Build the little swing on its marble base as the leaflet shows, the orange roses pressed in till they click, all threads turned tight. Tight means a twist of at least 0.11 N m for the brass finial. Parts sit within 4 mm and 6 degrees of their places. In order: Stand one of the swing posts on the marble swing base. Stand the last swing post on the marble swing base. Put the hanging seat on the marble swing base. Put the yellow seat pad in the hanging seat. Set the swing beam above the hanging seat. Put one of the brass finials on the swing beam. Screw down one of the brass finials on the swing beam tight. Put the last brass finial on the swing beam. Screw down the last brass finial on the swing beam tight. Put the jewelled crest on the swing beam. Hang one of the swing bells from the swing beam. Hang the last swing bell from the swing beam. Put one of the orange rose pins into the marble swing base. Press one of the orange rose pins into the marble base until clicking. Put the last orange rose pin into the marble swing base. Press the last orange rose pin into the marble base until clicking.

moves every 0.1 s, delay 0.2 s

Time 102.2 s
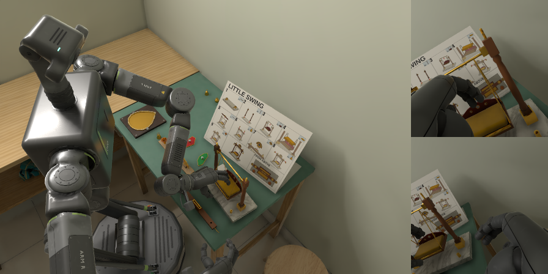C550 R505742339491548587599494513053t515514624i523582625m506582625r490540566l478539560e437668267 L508742388546588509426544450063t515493625i523414626m507415625r490460566l479461560e476688446

R466504528485491495500t500509500i500489500m500489500 L496446511e510438505
R471505529485491495500t500502500i500498500m500499500 L499445516498501501500e506446514
R476505529485491495500t500498500i500499500m501500500 L501447520497502501500
R482505530485491495500t500502500i500498500m500498500 L502449526496503501500
R489505531485491495500t501505499i500496499m500496499l500500499 L502455533495503501500e497459545
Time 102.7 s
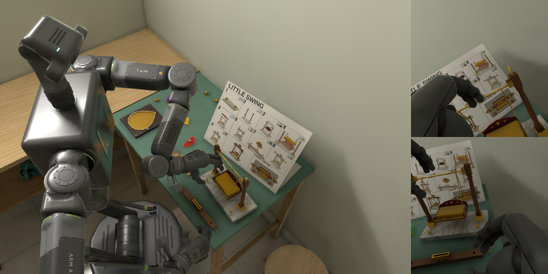C550 R487746352484571569594490531033t515523624i523570625m506571625r490540566l478539560e432667265 L505715393546589505424542450063t515493625i523414626m507415625r490460566l479461560e481659450

R494506533485491495500t500501500i500499500m500499500l501500500e522513507 L501460540494504500500e489448549
R500506533485492495500t500502500i500499500m500499500 L501469546493505500500e480446555
R503507532485492496500t500506499i500497500m500497500r500500499l501500499 L501476551492506501500e474465568
R509504531486492495500t500499500i501500500m500501500r500500501l500500501 L501483555491506502500e469487579
R511504530487492495500t500499500i500501500m500500501l500500501 L501490558491507502500e460501584
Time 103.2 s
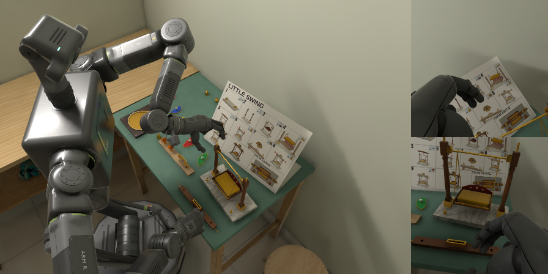C550 R485750369483589542586493550023t515529624i523566625m506566625r490540565l479539559e445674270 L505695416544589488419535453063t515493625i523414626m507415625r490460566l479461560e473636480

R513504527488493495500r500500501l500500501 L502497558491507501500
R512504523489495496500 L501501557491507501500e441524580
R510503519491496497500 L500502553491506501500
R509502516493496498500m500500499 L500503551491506501500
R507501513495497498500 L500501545493505500500
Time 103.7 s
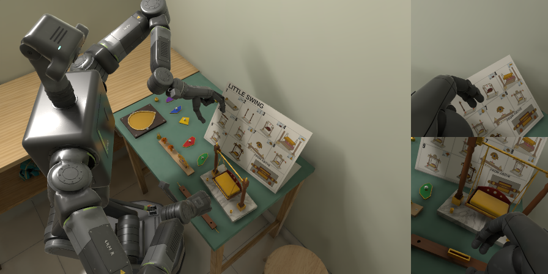C550 R491753381486597522580498560026t515526624i523567625m506567626r490540566l479539560e464678282 L505695445540586468412525459063t515493625i523414626m507415625r490460566l479461560e445644521

R505501510496498498500 L500499540494504500500
R503500505497498499500 L500497533494504500500
L501496527495503500500
R500500499500500500500 L501496521496502500500
R500500499 L500497515498502501500
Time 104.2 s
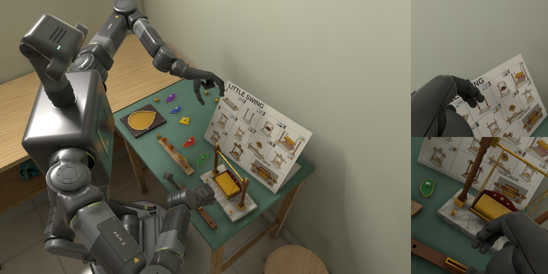C550 R493753384487598516578500563027t515526624i523567625m506567625r490540566l479539560e471679287 L505694464537582457410521463063t515493625i523414626m507415625r490460566l479461560e416654536

L500497509499501501500
L500498503
hold
L500500500500500500500
hold
L500499500
hold
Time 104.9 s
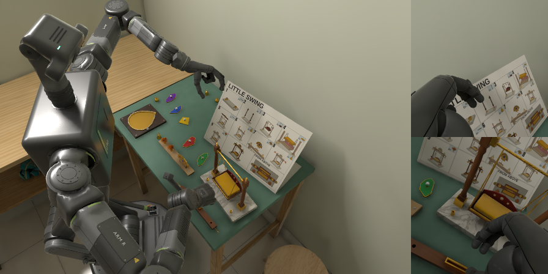C550 R494753384487598516578500563027t515526624i523567625m506567625r490540566l479539560e470679287 L505694467535582455409519464063t515493625i523414626m507415625r490460566l479461560e411655537

L500499499
R500500499
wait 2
R498507501
R497515503
R496522504
R496525505
R497523504
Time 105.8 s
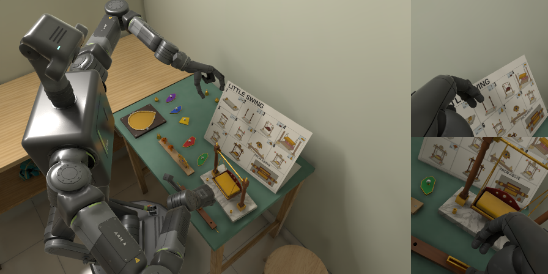C550 R493758385487598516578500562027t515526624i523567625m506567625r490540566l479539560e471683289 L505694467535582455409520464063t515493625i523414626m507415625r490460566l479461560e411655537

R497519503
R498514502
R498510502
hold
R500501500
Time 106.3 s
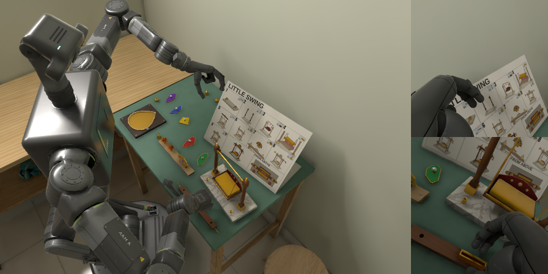C550 R491769387487598516578500563027t515526624i523567625m506567625r490540566l479539560e471690292 L505694467535582455409519464063t515493625i523414626m507415625r490460566l479461560e411655537

hold
Rt500504500i500495500m500496500
hold
Rt500504500m500496500
Rt500504500i500495500m500496500
Ri500495500m500496500
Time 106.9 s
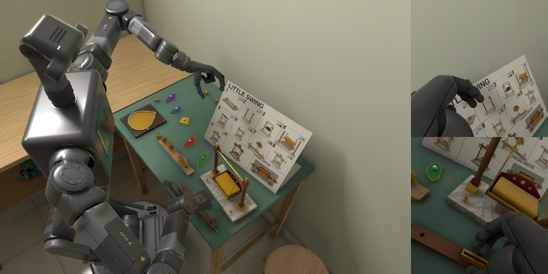C550 R491769387487598516578500563020t515529624i523563625m506564625r490540566l479539560e471690292 L505694467535582455409520464063t515493625i523414626m507415625r490460566l479461560e411655537

Rt500503500i500495500m500496500
Rt500504500i500495500m500496500
Ri500495500m500496500
Rt500504500i500495500m500496500
Rt500499500i500500499m500495500
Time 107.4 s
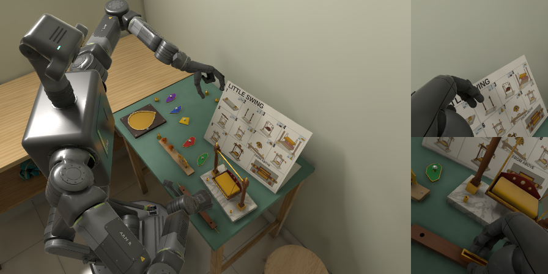C550 R491769387487598516578500563009t515534624i524557626m506558625r490540566l479539560e471690292 L505694467535582455409519464063t515493625i523414626m507415625r490460566l479461560e411655537

Rm500495500
Rt500506498i499496499m500499499r500500499l500500499
Rt501513497i499493499m500498498r500500497l500500498
Rt501517495i499491498m499497497l501500497
Rt501514495m499495497r500500497
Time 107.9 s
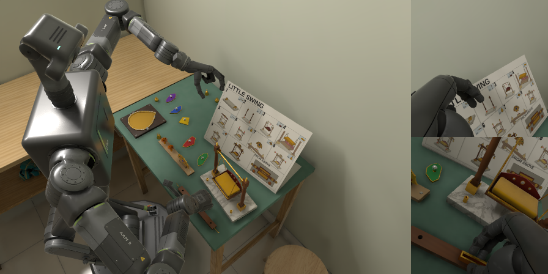C550 R491769387487598516578500563007t515533624i524555625m507555625r490540566l479539560e471690292 L505694467535582455409520464063t515493625i523414626m507415625r490460566l479461560e411655537

Rt501514496i498492497r500500497l501501497
Rr500500497
Rr500500497l500500498
Rr500500497l500500498
R499496499
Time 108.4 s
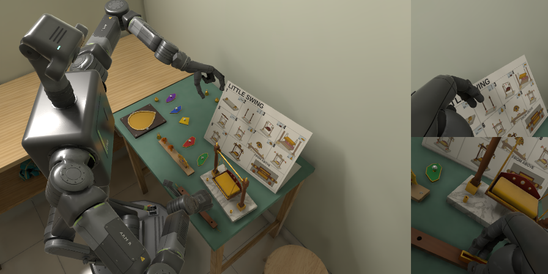C550 R491769387487598516578500562005t515535625i524554626m506556625r490540561l479540555e471690292 L505694467535582455409520464063t515493625i523414626m507415625r490460566l479461560e411655537

R499491499i498492497r500501497l500501498
R500484499
R500478500
R500478500r499501499l500501498
R500482499
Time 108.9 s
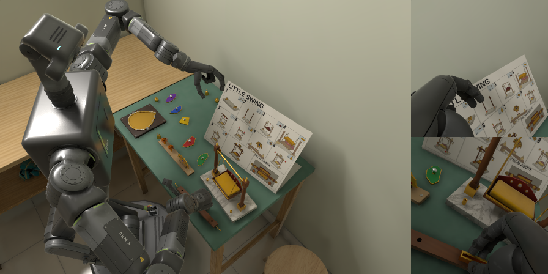C550 R491765386487598516578500562005t515535625i524554626m506556625r490541557l479540553e471687290 L505694467535582455409519464063t515493625i523414626m507415625r490460566l479461560e411655537

R499488500
R499494500i498491497m500495498r500501499
hold
hold
hold
